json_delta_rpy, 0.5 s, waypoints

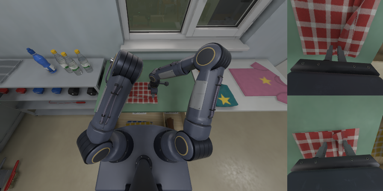R 453 -77 791, 0 0 -100, -100 0 0, 52. L 476 155 793, 0 0 -100, -100 0 0, 14. Base. Head 0 60. Camera 40 0 1481, 50 0 -87, 0 -100 0

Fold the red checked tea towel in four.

{"right": {"position": {"x": 0.4, "y": -0.5, "z": -15.1}, "rotation": {"roll": -0.4, "pitch": -0.3, "yaw": -0.1}}, "left": {"position": {"x": 0.6, "y": 0.2, "z": -16.2}, "rotation": {"roll": 0.0, "pitch": -0.1, "yaw": 0.0}}, "base": {"forward": -0.2, "left": 0.0, "turn_left": 0.0}}
